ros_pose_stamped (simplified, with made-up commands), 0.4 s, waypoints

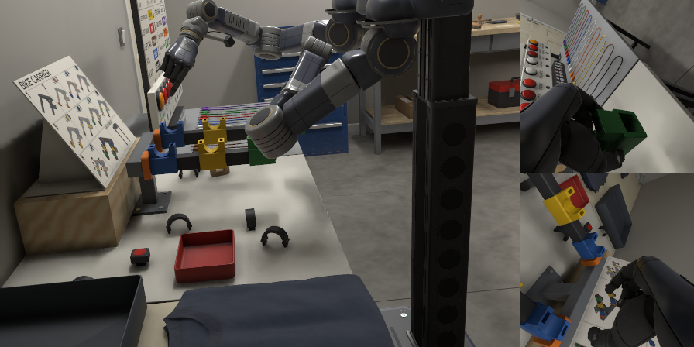R 580 -112 295, 50 -1 -87, 1 100 0, 33, tips 15 14 124, 15 79 125, 6 44 74, -10 40 66, -22 39 60. L 262 -134 170, 35 1 -94, 1 100 2, 23, tips 15 -20 124, 14 -71 125, 7 -45 63, -10 -42 56, -22 -41 51. Base. Camera 396 1360 560, -2 -94 -34, -100 5 -8
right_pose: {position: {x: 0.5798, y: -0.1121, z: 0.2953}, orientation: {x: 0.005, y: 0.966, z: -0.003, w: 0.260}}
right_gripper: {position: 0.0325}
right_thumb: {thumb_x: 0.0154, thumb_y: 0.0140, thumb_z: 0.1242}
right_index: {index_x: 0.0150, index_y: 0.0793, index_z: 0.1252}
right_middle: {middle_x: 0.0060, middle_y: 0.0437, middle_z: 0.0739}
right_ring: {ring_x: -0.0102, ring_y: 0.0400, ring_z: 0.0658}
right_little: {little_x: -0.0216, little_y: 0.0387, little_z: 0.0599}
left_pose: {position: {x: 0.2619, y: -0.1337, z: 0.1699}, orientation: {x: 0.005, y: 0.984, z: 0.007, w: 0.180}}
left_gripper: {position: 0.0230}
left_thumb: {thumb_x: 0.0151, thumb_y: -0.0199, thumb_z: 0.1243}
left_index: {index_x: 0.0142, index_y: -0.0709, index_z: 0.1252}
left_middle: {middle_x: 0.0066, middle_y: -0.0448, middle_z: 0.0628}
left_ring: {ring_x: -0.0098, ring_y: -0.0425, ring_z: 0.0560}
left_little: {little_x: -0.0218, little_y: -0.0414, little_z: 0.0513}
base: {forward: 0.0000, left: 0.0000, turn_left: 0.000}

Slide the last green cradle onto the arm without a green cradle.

right_pose: {position: {x: 0.5799, y: -0.1117, z: 0.2952}, orientation: {x: 0.005, y: 0.966, z: -0.004, w: 0.260}}
right_thumb: {thumb_x: 0.0155, thumb_y: 0.0138, thumb_z: 0.1242}
right_index: {index_x: 0.0150, index_y: 0.0790, index_z: 0.1252}
right_middle: {middle_x: 0.0058, middle_y: 0.0434, middle_z: 0.0734}
right_ring: {ring_x: -0.0102, ring_y: 0.0399, ring_z: 0.0658}
right_little: {little_x: -0.0214, little_y: 0.0387, little_z: 0.0599}
left_pose: {position: {x: 0.2809, y: -0.1418, z: 0.1651}, orientation: {x: 0.006, y: 0.984, z: 0.004, w: 0.180}}
left_gripper: {position: 0.0080}
left_thumb: {thumb_x: 0.0159, thumb_y: -0.0408, thumb_z: 0.1193}
left_index: {index_x: 0.0183, index_y: -0.0506, index_z: 0.1201}
left_middle: {middle_x: 0.0066, middle_y: -0.0449, middle_z: 0.0627}
left_ring: {ring_x: -0.0098, ring_y: -0.0427, ring_z: 0.0557}
left_little: {little_x: -0.0214, little_y: -0.0414, little_z: 0.0514}
base: {forward: -0.0001, left: 0.0000, turn_left: 0.000}
